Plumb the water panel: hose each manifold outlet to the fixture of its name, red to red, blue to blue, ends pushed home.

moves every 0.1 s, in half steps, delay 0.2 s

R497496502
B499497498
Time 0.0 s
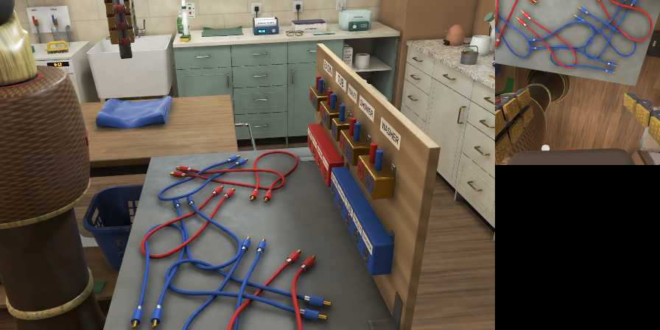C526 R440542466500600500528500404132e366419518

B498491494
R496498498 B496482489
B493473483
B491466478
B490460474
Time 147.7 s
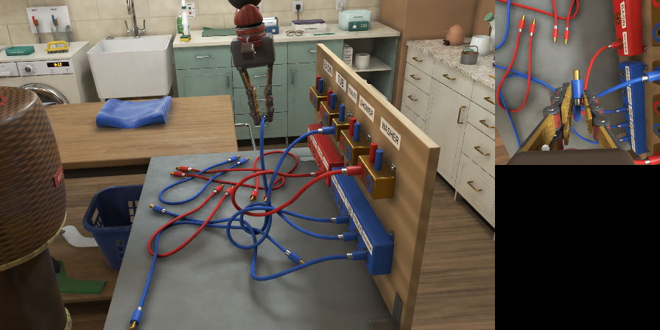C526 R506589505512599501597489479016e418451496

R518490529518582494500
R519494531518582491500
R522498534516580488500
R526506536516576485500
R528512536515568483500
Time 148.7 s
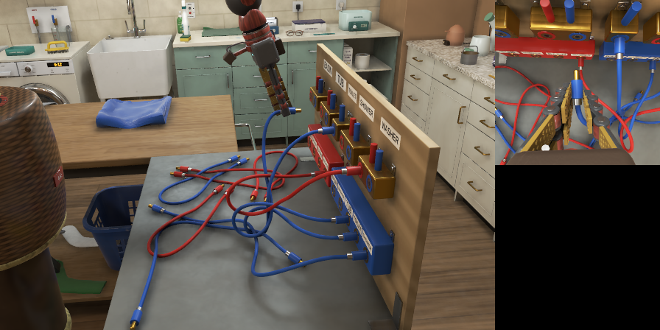C526 R520594522534594503510499401016e421457505

R510510497
R503502498502500499500
R499498498
hold
hold
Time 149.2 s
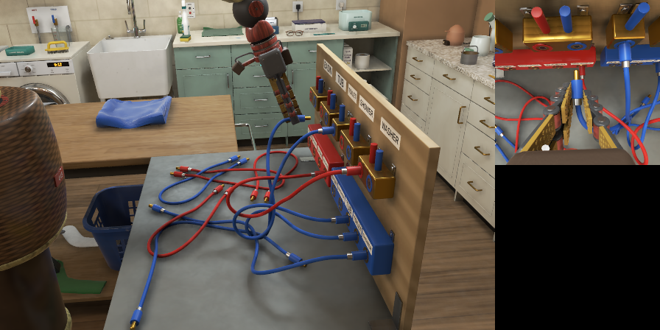C526 R524598523536593503507500400016e424460505

R505496496
R515494496
R523494497500502500500
R529492498
R526492497
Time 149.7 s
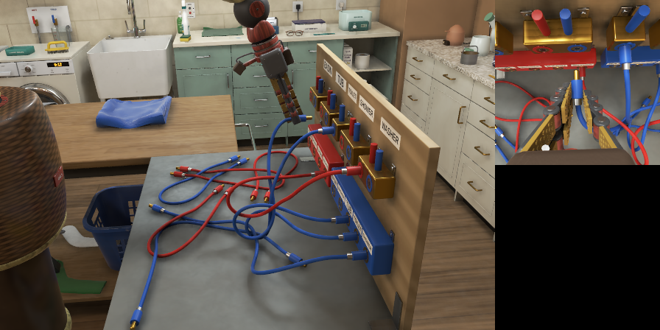C526 R526598523536593503508500400016e425462505

R519494498
R512496499
R509500498
R509502498
R509504498
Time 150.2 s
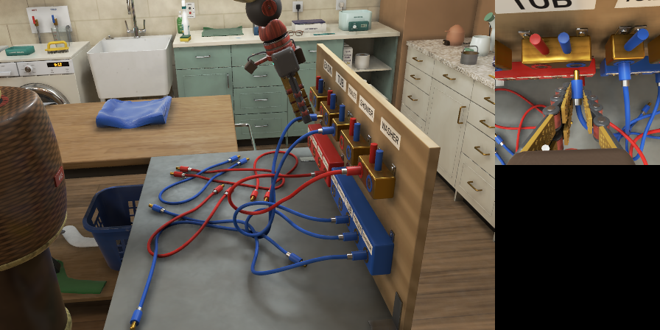C526 R533597523536593502507500400016e428465505

R509500498
R507496499
hold
R502494499
hold
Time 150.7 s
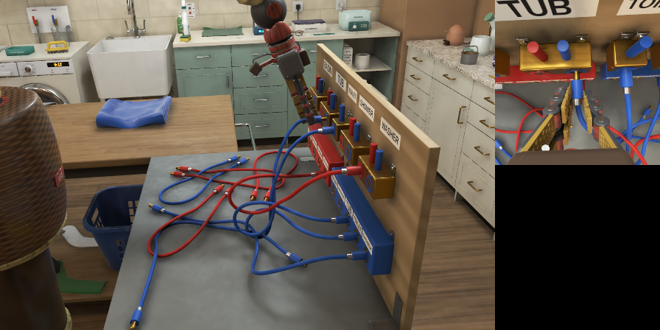C526 R535599523536593502507500400016e429467505

hold
R506496498506500498500
R513496497510500497500
R520494497515500496500
R529494498519500495500
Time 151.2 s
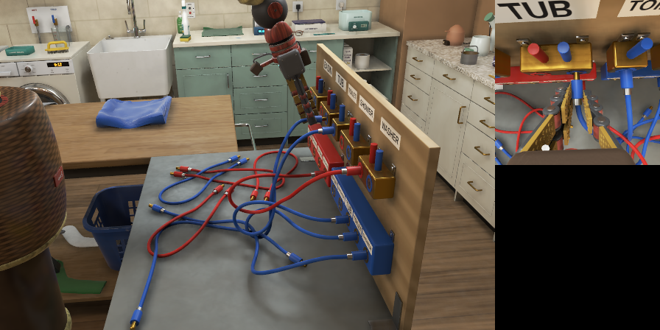C526 R535599523536593504507502400016e430467504

R532494498522502496500
R528494496522502496500
R526492497503502495500
R526492500481502495500
R525494503467502493500
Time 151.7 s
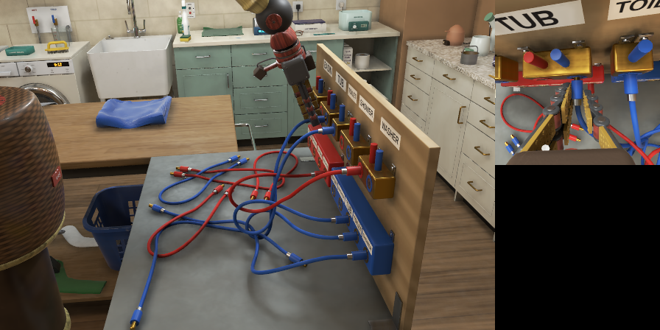C526 R537599523535591520508519402016e432470500

R524494504465500492500
R522494503466500489500
R524492502469498489500
R523492500485498491500
R523492497506498495500
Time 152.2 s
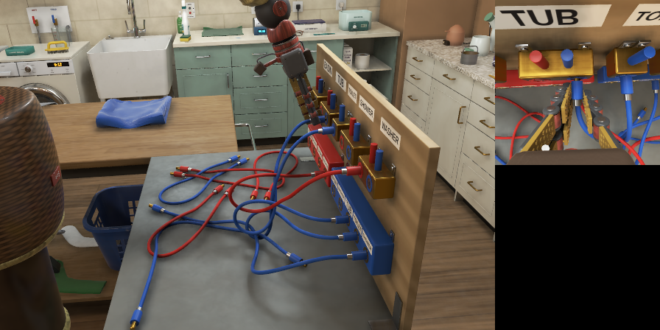C526 R538599524537592490505488401016e432472511

R523492494523498497500
R522492493533500497500
R521492494535502496500
R521492494532504495500
R516492495521504494500
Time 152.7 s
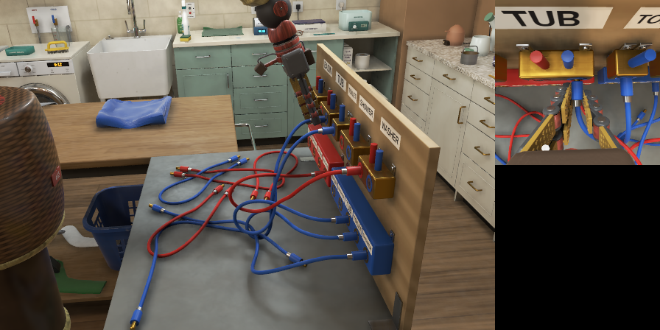C526 R538599524535593504508501400016e433470504

R510492497511504494500
R502492496503504498500
R495492497502504499500
hold
hold
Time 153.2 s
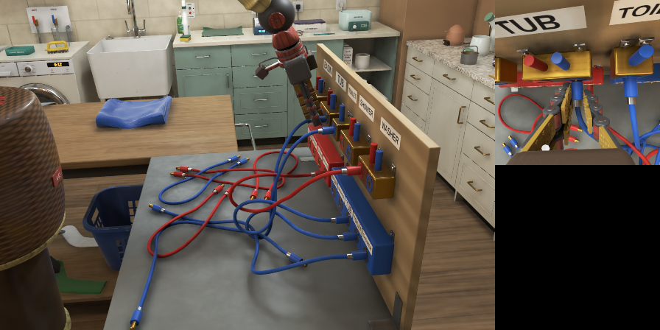C526 R538599523535592516508514401016e432469500

R502492496493502498500
R509492498485502494500
R516492500475502491500
R521492501473500491500
R522492503471500492500
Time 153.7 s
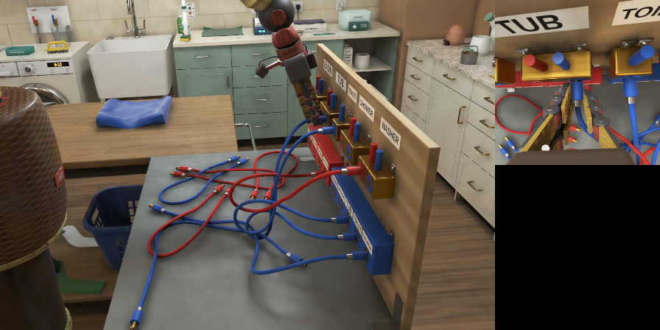C526 R538599523536593508507506400016e432469505

R524490502473498491500
R526490500
R524490499503498495500
R525492496520500497500
R523492494530500497500
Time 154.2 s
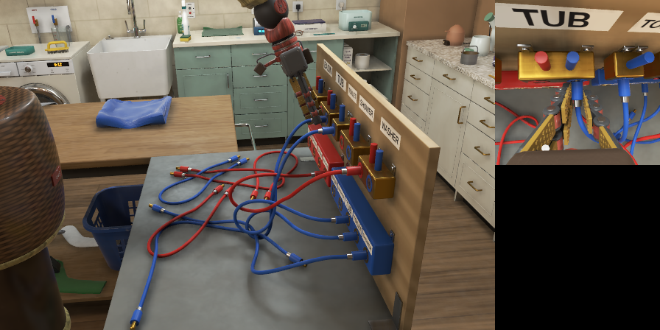C526 R538599524538592488507484401016e432472511

R522492493536502497500
R521492494535502496500
R518492494523504494500
R515492496511506494500
R505492496503506498500
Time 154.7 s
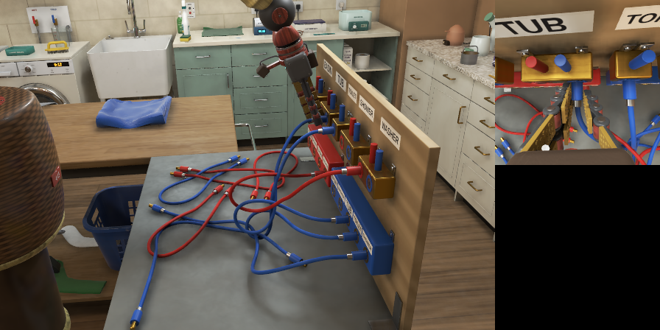C526 R539599523535592515509513401016e433470501

R496492498503504500500
R495492497
hold
hold
R502492496492502496500
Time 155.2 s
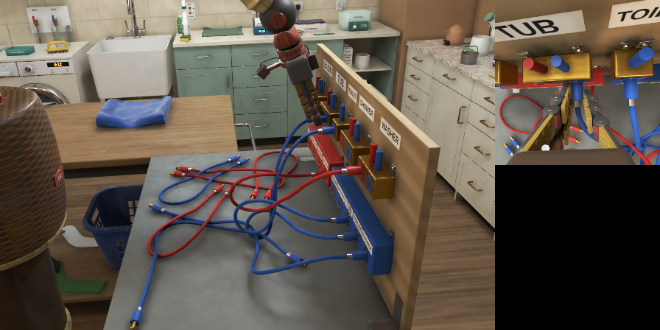C526 R539599523535592517507515401016e432468500

R510492497481502492500
R516492500473502491500
R520492502470500491500
R521492501468500492500
R521492501468498492500
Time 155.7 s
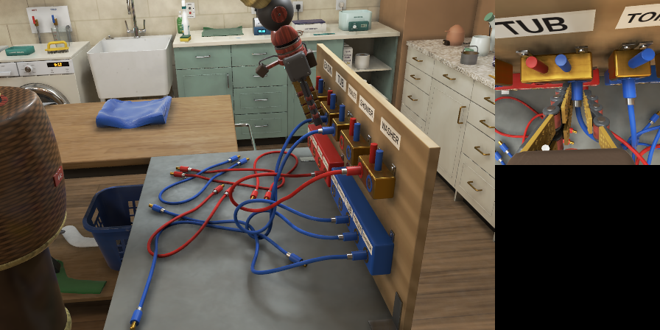C526 R539599524537593501506499400016e432470507

R520492500477498493500
R517492499488498494500
R508492497495500497500
R499492496497500500500
R498492494
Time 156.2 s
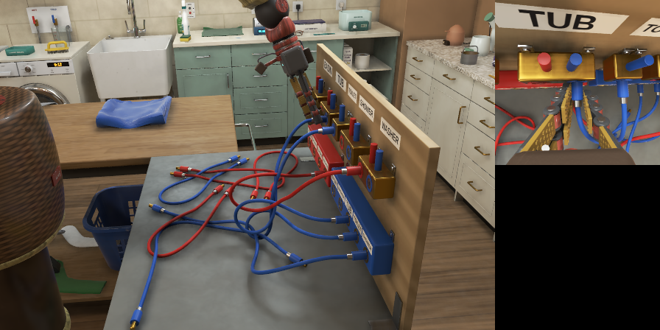C526 R539599524538591482506478403016e432473514

hold
hold
R499492496499500498515
hold
hold
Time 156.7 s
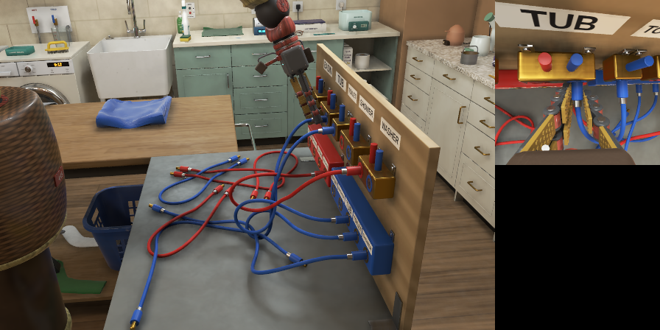C526 R539599524537591482507478403016e431472514

hold
hold
R498496497
hold
hold
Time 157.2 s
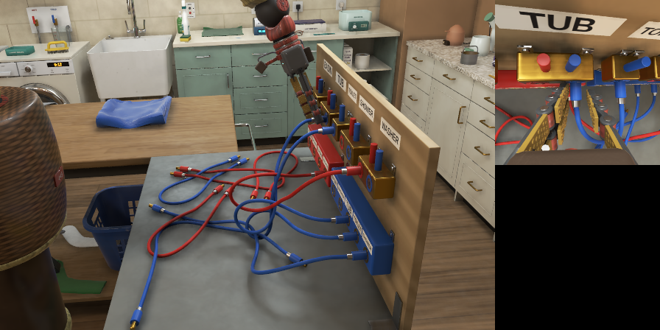C526 R539598524538591481507477403031e431471514

hold
hold
hold
R493488498503500500500
R490478500
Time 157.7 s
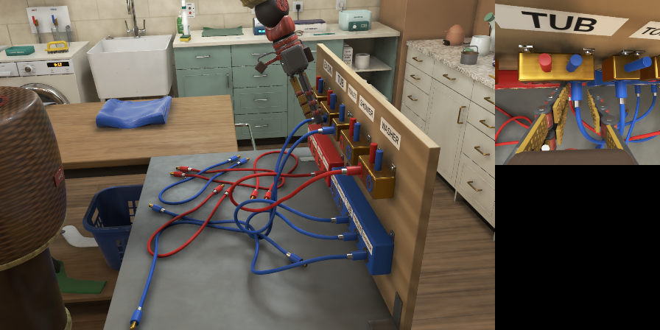C526 R539599524538591481507477403030e431471514

R483464501506500501500
R476456498507502502500
R471452482510508503500
R467454465511516504500
R466466443513524507500
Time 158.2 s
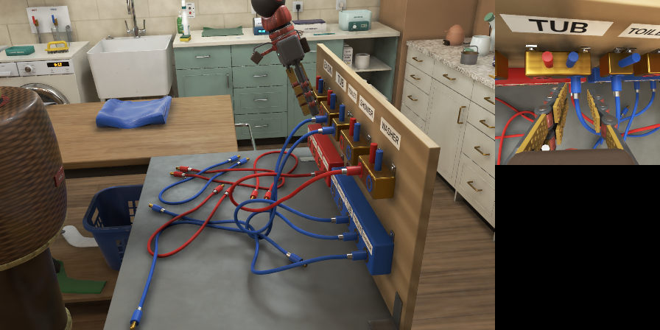C526 R535590524536592485505482402031e427463511

R466478425513534507500
R466492405516542508500
R465498393518546506500
R465500387518548506500
R465500387517550505500
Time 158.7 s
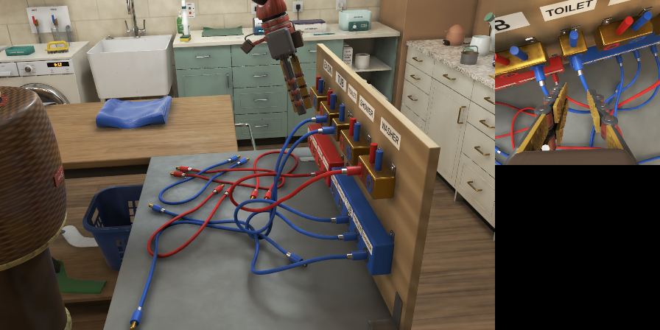C526 R526586503527596488474495403031e423456499

R465500390517550502500
R465502390516550500503
R466502392517548499500
R468502398516546498500
R472500413513540497500
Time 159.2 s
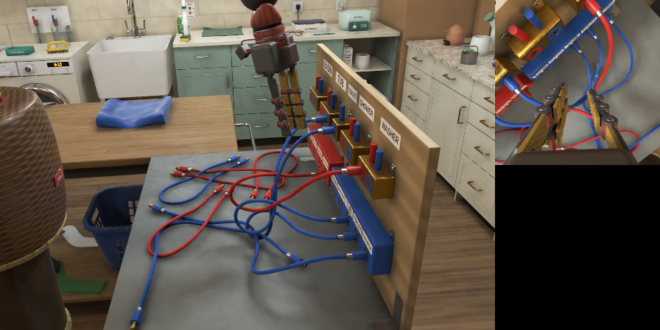C526 R518587475521597493435509425031e421453483

R477498429510532497500
R482498451506524498500
R488498469503516498500
R493498488
hold
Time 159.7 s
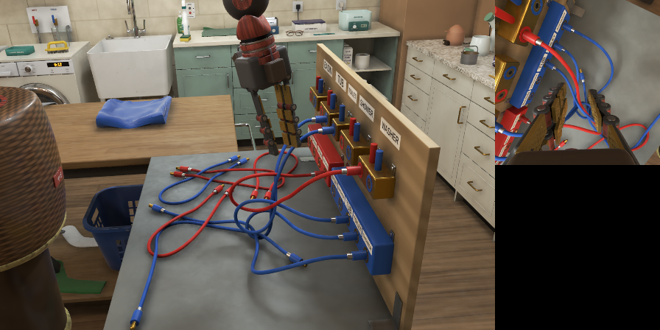C526 R513588458522597496418517446034e418451474

hold
hold
hold
R497496502
R498496504
hold
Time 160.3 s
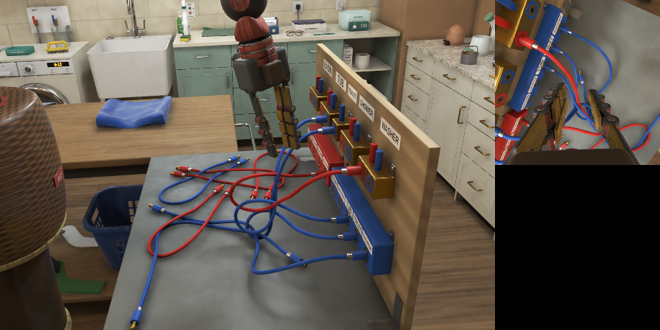C526 R513588457523597496417517446034e418451474

hold
hold
R498512501
R497532502502496499500
R497560505504492499500
R499580506504490499497
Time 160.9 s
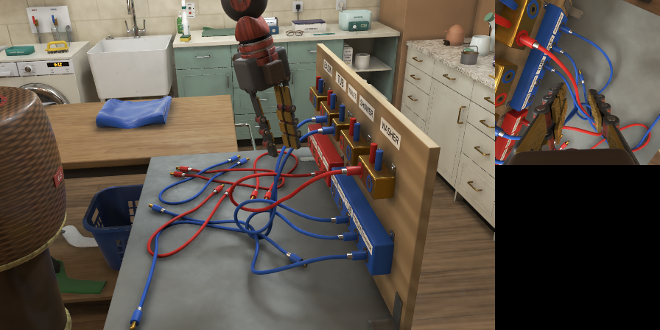C526 R513590458523597496418517446034e419453473

R498596507504488499500
R498600507504488499500
R499600508506488498500
R496600508506486498500
R496600508506486498500
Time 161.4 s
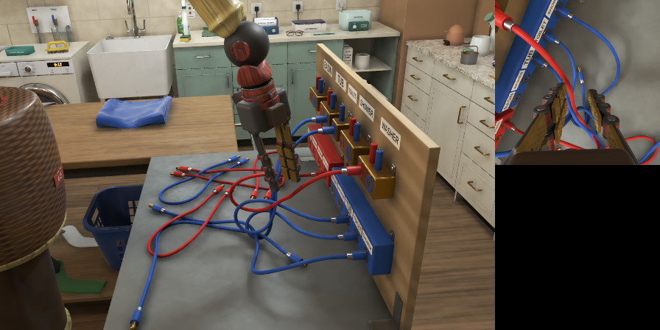C526 R513613459523597502423519439033e429468470

R498600507506488498500
R501600507504490499500
R503594508503490498500
R505584509503492498497
R505572509
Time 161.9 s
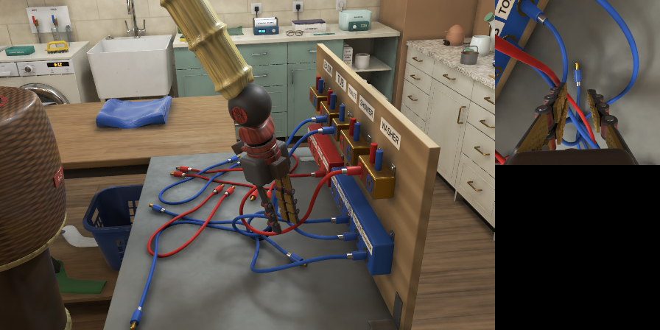C526 R514640461522597509430523432031e438490467

R503556510
R500540510
R500524510498498501503
R497518510498498501505
R495514509
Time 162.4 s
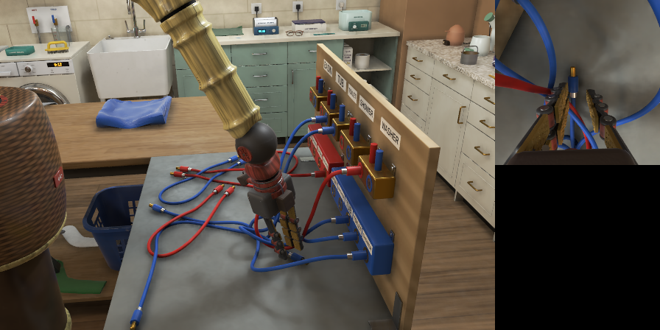C526 R517655462524597511432525431028e441502467

R492514509
R491514507
hold
hold
hold
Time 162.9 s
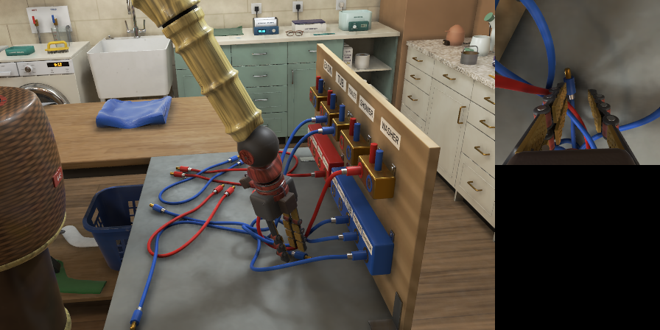C526 R518656463524596511433525431033e442503467

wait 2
R485498504
R483484501
R481462495
R481442489
R478428479
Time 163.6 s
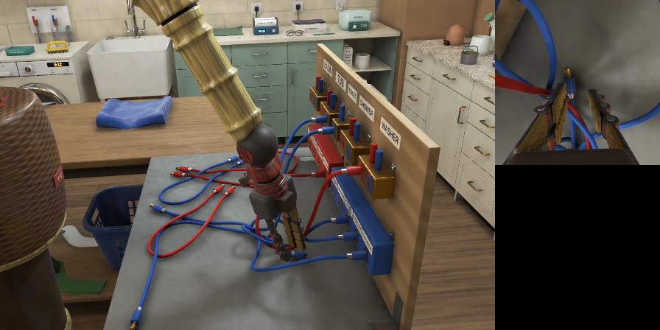C526 R517654463524597511432525431033e440499467

R475428471
R470434465
R469442463
R474456470
R481470479
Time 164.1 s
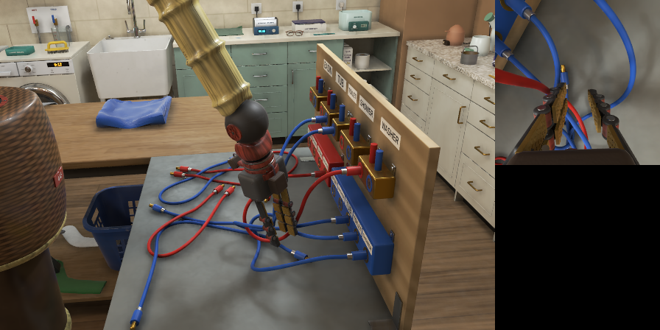C526 R511638456523597511433524430033e434484463

R490484490
hold
hold
hold
R495496507493498501500
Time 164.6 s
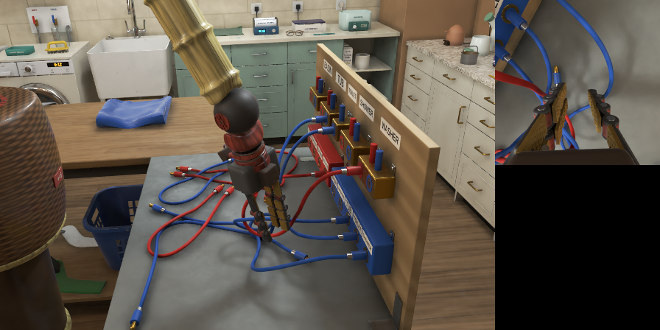C526 R508634452523597511433524430033e432481461

R495498509486496501500
R497504515478494502500
R501512517476494501500
R508522519483494501500
R514532517
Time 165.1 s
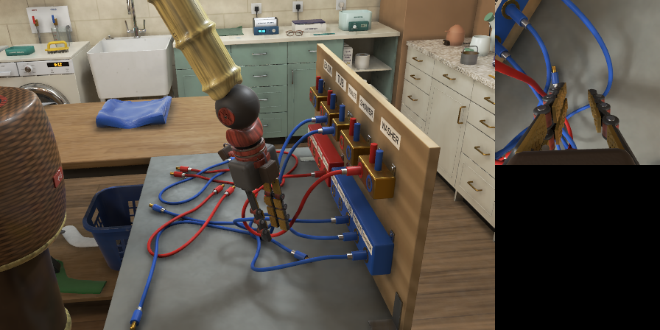C526 R508635454522598501435515426033e434480467

R519536518497500500500
R520538522
R523534526
R521532527
R522530528
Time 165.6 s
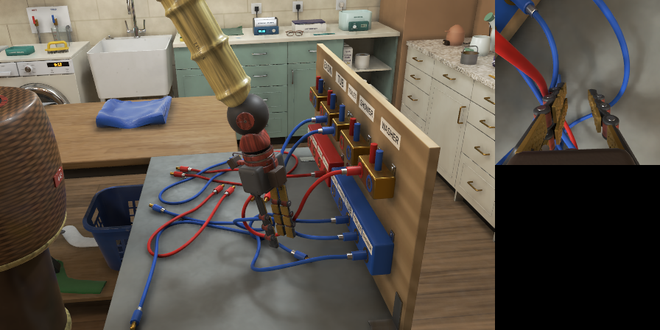C526 R513644459521598495436510424033e440490472

R523530530
R521528527
R517526522
R511524511
R507524505
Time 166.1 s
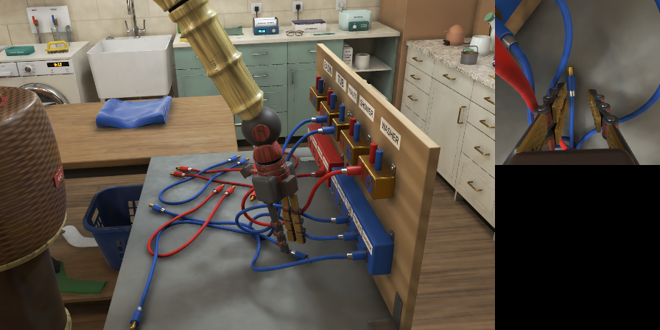C526 R519653466521598495436510424033e443500476

R503518500
R502514499
hold
hold
hold
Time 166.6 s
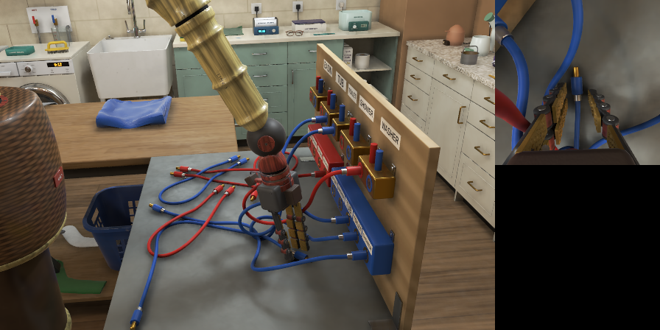C526 R521659467522598496436511424033e445505476

hold
R500504500
R502510499498500501467
Re516520498
R500506500
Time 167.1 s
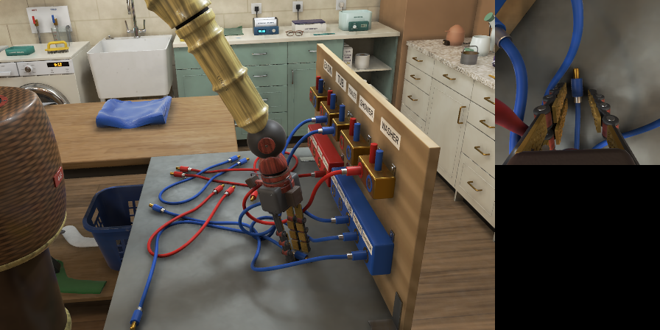C526 R521659466521598495436510424033e445506476

hold
hold
R500502503502500499500
hold
R498502501
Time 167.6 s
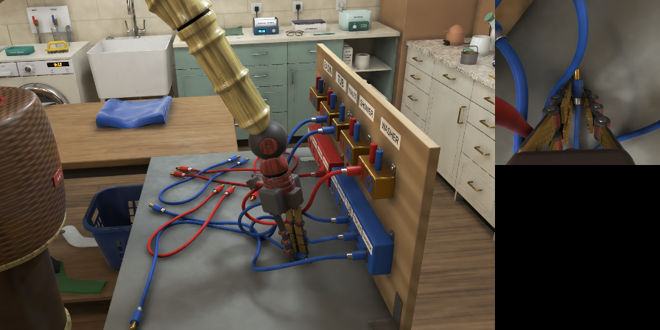C526 R521660466521598495436510424017e446506476

hold
hold
hold
hold
R496494501
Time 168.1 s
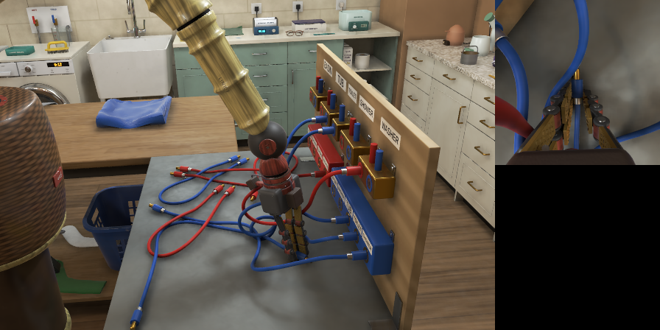C526 R521660466522598495436510424016e446506476

R496484501
R497468500
R497452500
R496436501
R496424501
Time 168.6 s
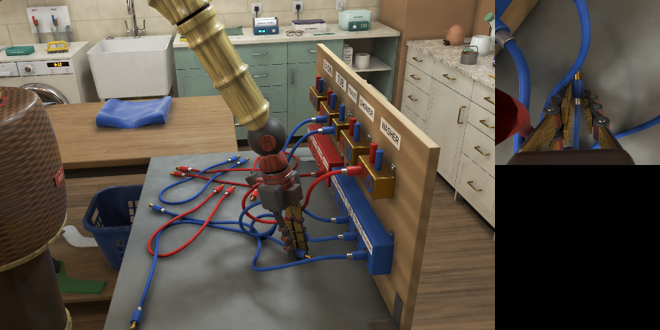C526 R521655466522598495436511424016e444501476

R496414501
R496410501
R496408501
R496406501
R496404501
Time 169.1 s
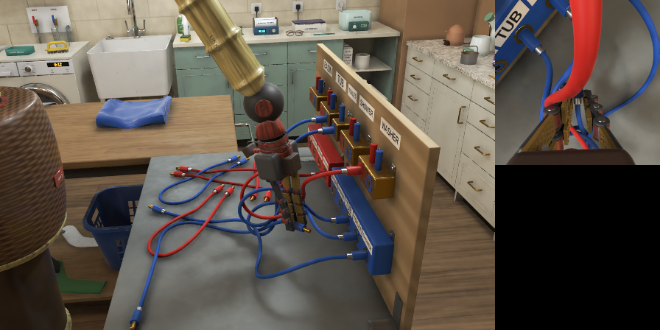C526 R520635467522598495436511424016e439484477

R497404502
R497404502
R496406501
R494408499
R495410497501498502500
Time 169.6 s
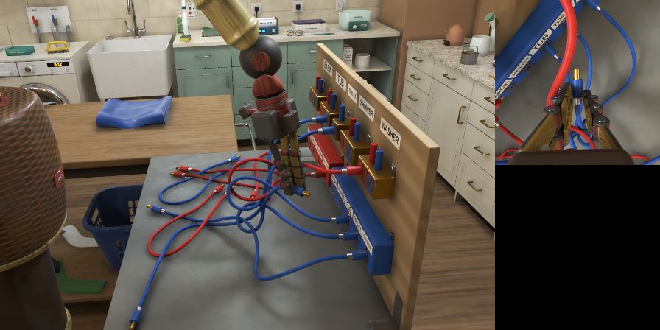C526 R519612467522597495436511424016e431468478

R500414487498490501500
R503422472497480502500
R509434453497468502500
R513448436495458504500
R518466420494446502500
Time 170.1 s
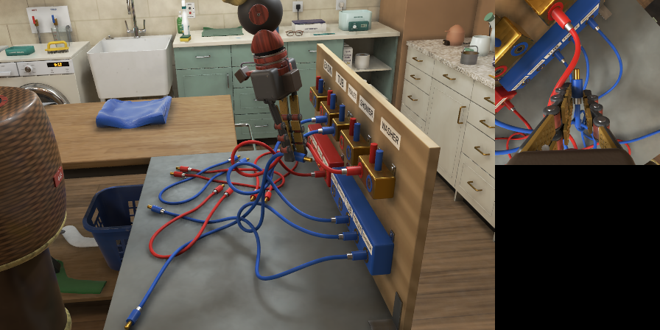C526 R519592462521598496447508416016e424457475

R525482412491438502500
R527500415493440501500
R529516427493450501500
R528524445493462498500
R526528465493472498500
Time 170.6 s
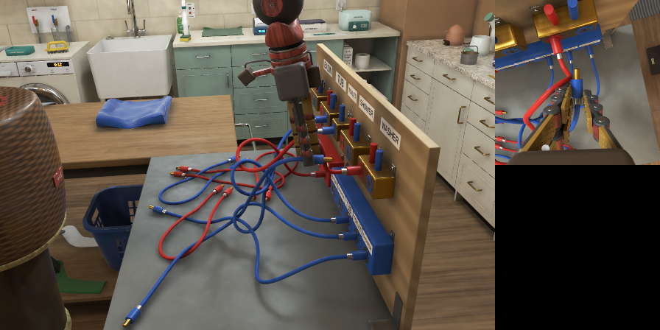C526 R526590441520598501494503400016e427463463

R522526486496484498500
R516522498
R511514501
R505508503
R502502503
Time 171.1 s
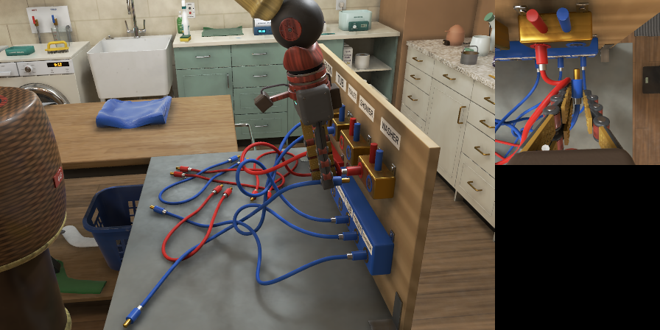C526 R532597435520598502507500400016e432472460

hold
hold
hold
hold
R510494503500498500500
